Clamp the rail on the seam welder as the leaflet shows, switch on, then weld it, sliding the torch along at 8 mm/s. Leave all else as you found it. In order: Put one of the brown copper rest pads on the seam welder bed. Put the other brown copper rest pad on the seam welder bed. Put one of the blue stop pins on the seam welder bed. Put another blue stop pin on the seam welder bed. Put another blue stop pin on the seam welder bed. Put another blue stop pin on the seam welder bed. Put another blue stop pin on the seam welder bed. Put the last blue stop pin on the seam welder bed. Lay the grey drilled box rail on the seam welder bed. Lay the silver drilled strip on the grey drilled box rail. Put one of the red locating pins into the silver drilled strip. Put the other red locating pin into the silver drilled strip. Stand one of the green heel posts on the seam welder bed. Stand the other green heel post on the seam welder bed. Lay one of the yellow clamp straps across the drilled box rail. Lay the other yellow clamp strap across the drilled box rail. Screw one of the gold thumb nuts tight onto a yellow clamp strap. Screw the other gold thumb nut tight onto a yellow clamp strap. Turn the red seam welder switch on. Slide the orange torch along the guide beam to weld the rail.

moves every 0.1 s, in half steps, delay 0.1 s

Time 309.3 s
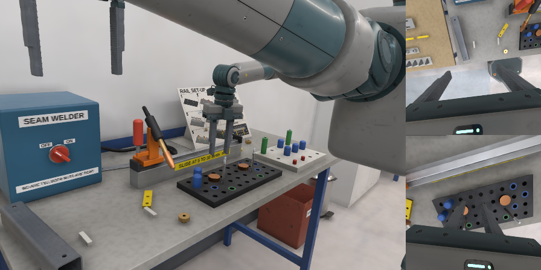C516 R521587491499600501594501534044e588510544 L446514380500600500571500571128e472475304

R618494586499542498500e633494552
R620494585499542498500e639488547
R620494585499542498500
R618494586500540500500
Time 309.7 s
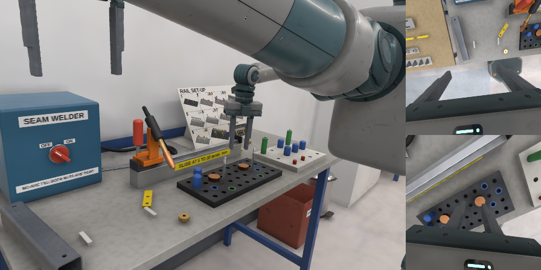C516 R543586507500600500600500508044e616508555 L446514380500600500571500571128e472475304

R618494586500540500500
R618494586500540500500
R618494586499542498500
R618494586499542498500e648488494
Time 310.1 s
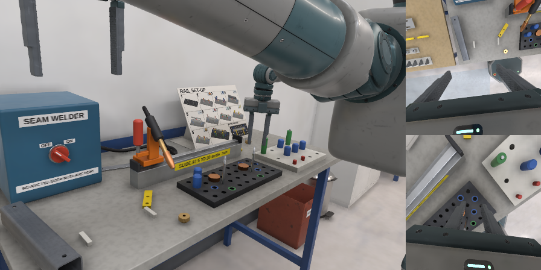C516 R559585520499600500599501487044e635508558 L446514380500600500571500571128e472475304

R618494586499542498500e642484486
R618494586502542499500
R618494586502542499500
R614498581502540499500
